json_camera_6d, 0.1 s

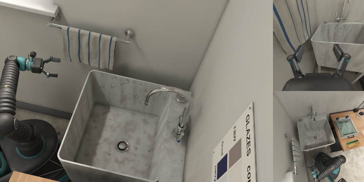R -418 -124 1542, 98 9 15, 0 83 -56, 88. Camera 2163, 10 -57 -82
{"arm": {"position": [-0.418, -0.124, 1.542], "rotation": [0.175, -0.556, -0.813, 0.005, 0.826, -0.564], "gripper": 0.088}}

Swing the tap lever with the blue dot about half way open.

{"arm": {"position": [-0.366, -0.117, 1.539], "rotation": [0.182, -0.547, -0.817, -0.091, 0.818, -0.568], "gripper": 0.048}}
